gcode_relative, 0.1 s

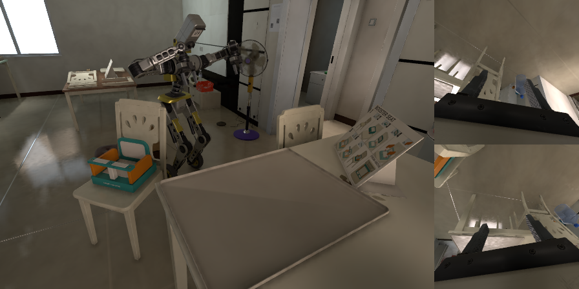R 388 -276 1045, 38 0 -93, 0 100 0, 80. L 391 274 1043, 38 -1 -93, 0 100 -1, 79. Base. Camera 1385 -1290 1335, -54 70 -46, 79 62 2

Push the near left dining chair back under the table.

M100 (base) -14.1 -0.3 0.9
